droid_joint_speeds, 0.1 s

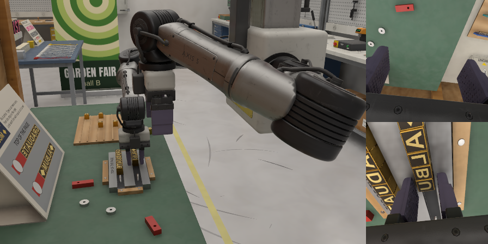R joints 83 28 -104 116 77 -77 0, 411 -67 38, 0 0 -100, -100 -1 0, 29. L joints 107 70 -82 125 108 -106 57, 380 330 310, 0 0 -100, 0 100 0, 94. Torso joints 330. Base. Camera 464 1016 551, -18 -92 -34, -98 19 0

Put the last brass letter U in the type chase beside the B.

[0.00, 0.02, 0.00, 0.01, 0.00, 0.00, -0.01, 0.65, 0.00, 0.00, 0.00, 0.00, 0.00, 0.01, 0.01, 0.00, 0.000, 0.000, 0.000, 0.00]
